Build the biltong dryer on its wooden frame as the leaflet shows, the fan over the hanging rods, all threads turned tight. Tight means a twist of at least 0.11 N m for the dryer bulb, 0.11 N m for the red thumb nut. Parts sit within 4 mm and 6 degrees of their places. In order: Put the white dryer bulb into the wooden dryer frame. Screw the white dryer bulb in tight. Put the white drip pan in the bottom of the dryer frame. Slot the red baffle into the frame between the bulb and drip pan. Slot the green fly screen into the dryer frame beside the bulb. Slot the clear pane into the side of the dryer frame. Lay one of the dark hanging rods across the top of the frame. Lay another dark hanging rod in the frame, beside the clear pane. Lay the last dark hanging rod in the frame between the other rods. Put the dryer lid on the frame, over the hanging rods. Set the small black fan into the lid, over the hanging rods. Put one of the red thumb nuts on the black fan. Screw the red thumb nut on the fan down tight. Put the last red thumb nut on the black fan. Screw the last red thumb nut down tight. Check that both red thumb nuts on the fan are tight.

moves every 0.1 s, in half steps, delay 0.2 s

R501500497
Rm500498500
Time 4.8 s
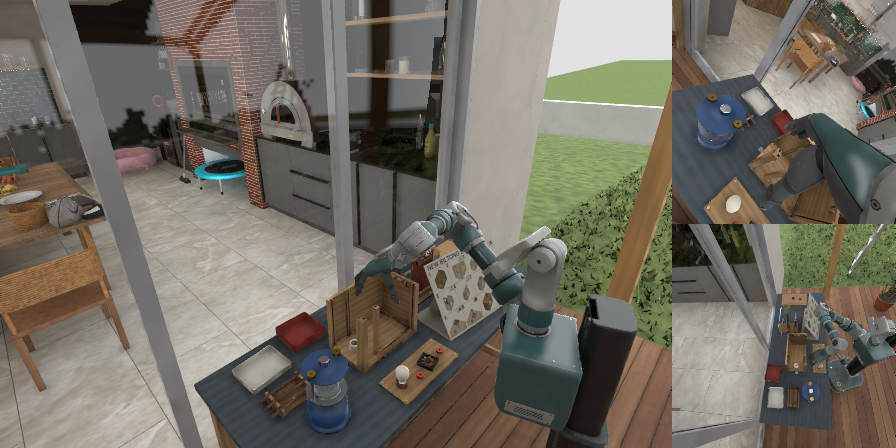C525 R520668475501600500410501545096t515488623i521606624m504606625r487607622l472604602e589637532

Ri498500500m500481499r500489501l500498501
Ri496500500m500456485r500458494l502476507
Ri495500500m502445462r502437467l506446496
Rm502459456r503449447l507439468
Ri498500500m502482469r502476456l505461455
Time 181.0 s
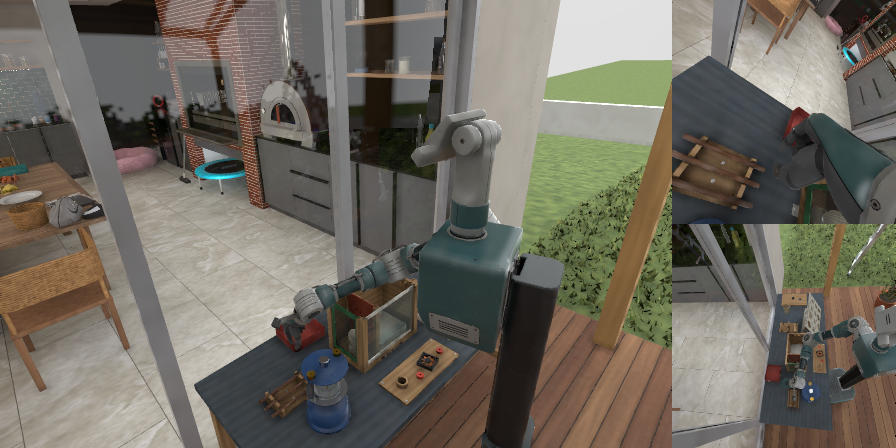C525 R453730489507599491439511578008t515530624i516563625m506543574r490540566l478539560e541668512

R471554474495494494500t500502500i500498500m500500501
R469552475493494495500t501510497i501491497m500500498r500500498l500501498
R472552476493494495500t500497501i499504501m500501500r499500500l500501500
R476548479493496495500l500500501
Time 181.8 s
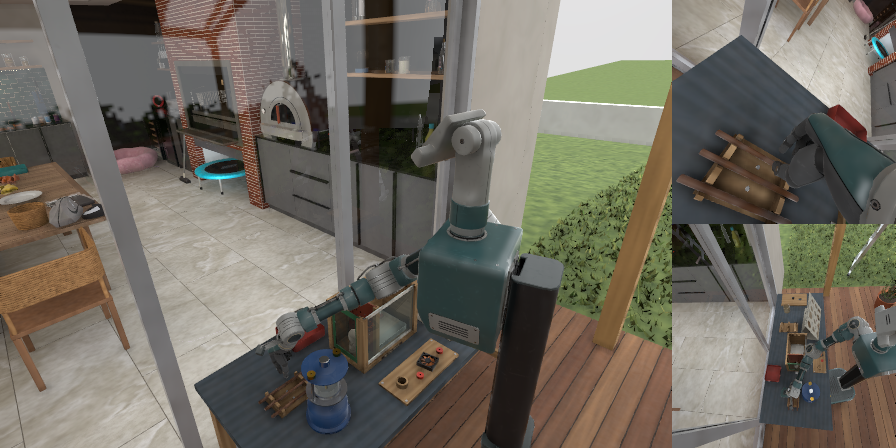C525 R443750481518597483435525572007t515531624i515562625m506544574r490540566l478539559e528669494

Re490492494
R502500499
hold
hold
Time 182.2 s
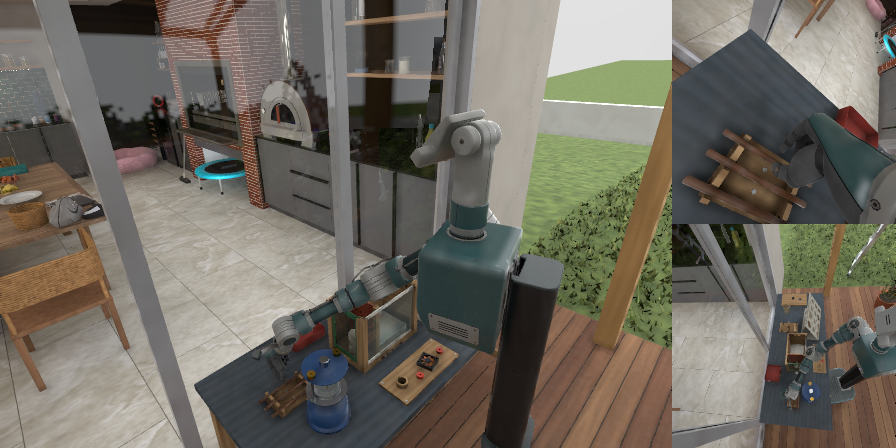C525 R442751481520596481435527571007t515530625i515562625m506544574r490540566l478539559e526667492

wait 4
R502498499
hold
hold
hold
R506514495500502500500e496498493
R509528491e494498488
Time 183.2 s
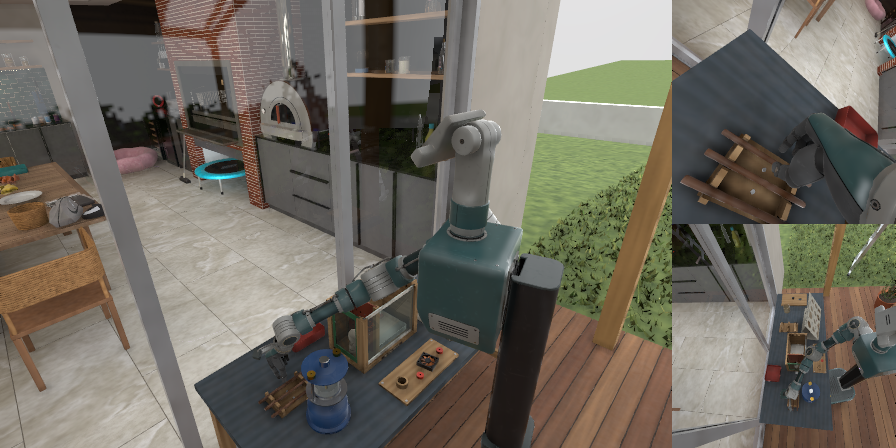C525 R443751481520596481435527571007t515530625i515562625m506544574r490540566l478539559e526667493

R510534488501502502500e493500481
R506528490
R505518493
hold
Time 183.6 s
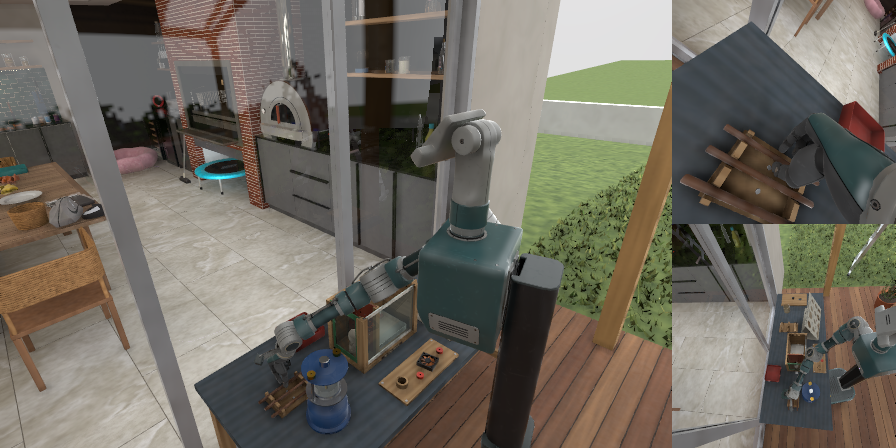C525 R444757479519596481435526571007t515530625i515562625m506544574r490540566l478539559e525667490

hold
Rt500504500
Rt500506500
hold
Rt500505500
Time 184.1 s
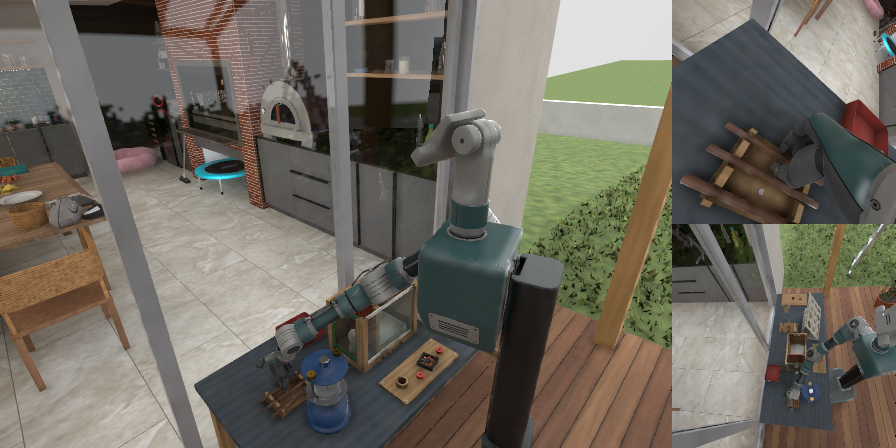C525 R444758479518597481435526571005t515533625i515563625m506544574r490540566l478539559e525668489

Rt500505500
Rt500502499i500497499
Rt500506497i501493498m500500497r500500498l501500498
Rt500506497r500500497
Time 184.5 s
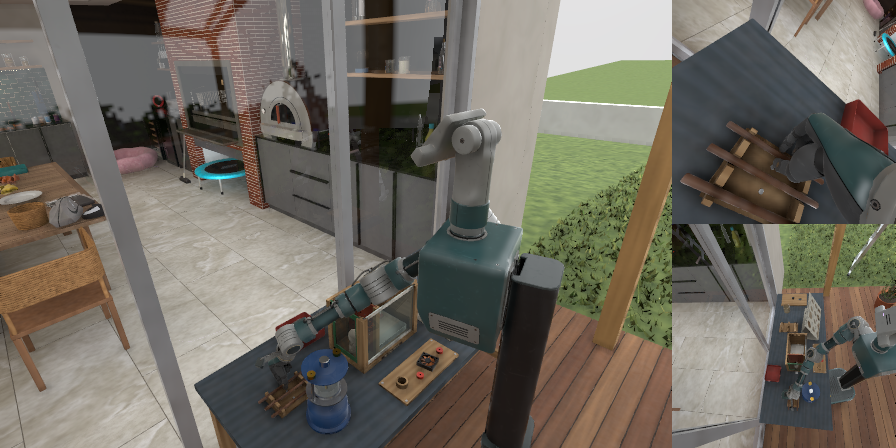C525 R444758479518597481435526571002t515537625i515563625m506544574r490540566l478539559e525668489

Ri501493498m500500497r500500497l501500497
Rm500500497r500500497
Rm500500497r500500497l500500498
Rm500500497r500500497l500500498
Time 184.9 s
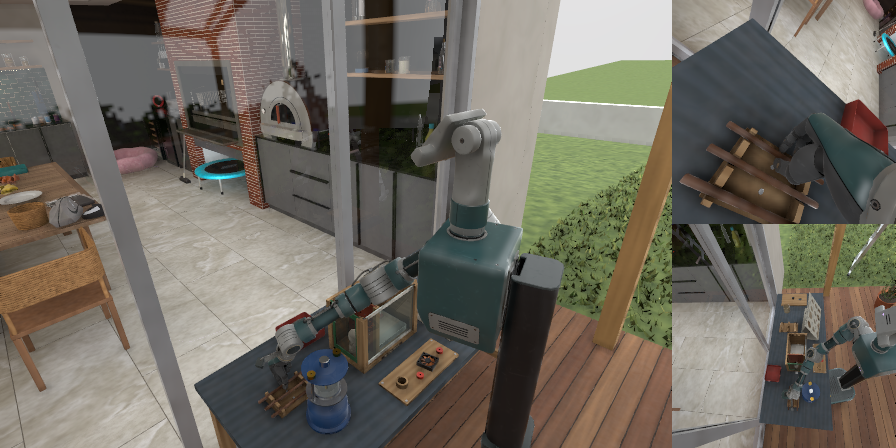C525 R444758479518597482435526571002t515537624i515563625m506544571r490540563l479540556e525668489

Rm500500497r500500497l500500498
Rm500500497r500501498l500501498
Rm500500497r500501498
Rl500501499
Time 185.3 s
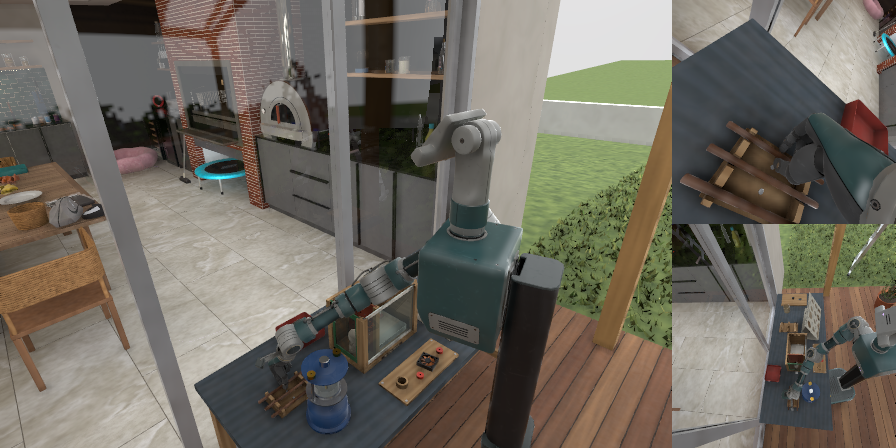C525 R444758479518597482435526571002t515537624i515563625m506544567r490540559l478540553e525668489

Rm500501498r500501499l500501499
hold
Rr500501499
Rr500501499
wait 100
R504498498
R504496498
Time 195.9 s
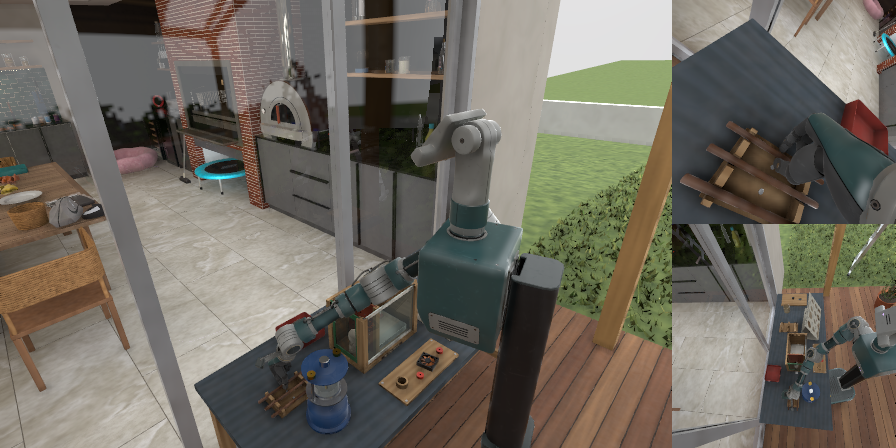C525 R444758479518597482435526571002t515537624i515563625m506545564r490542557l478541552e525668489

hold
R502496499
hold
hold
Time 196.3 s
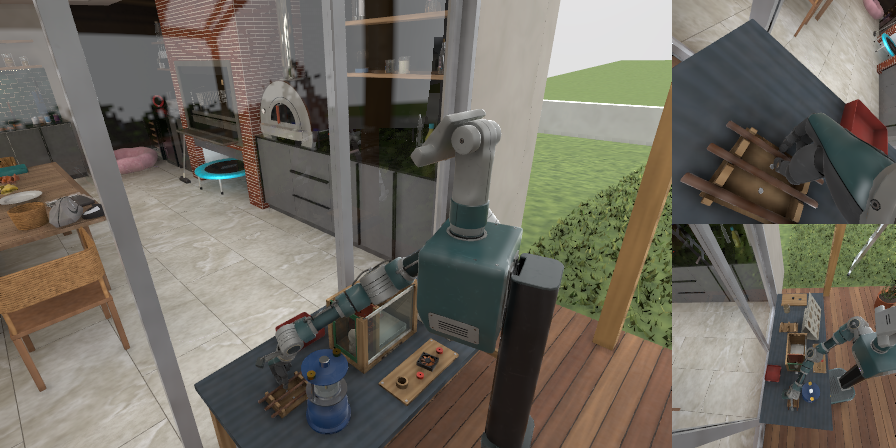C525 R444757479518597481435526571001t515537624i515562625m506545564r490542557l478541552e525668490

hold
hold
R500486500
R502476499
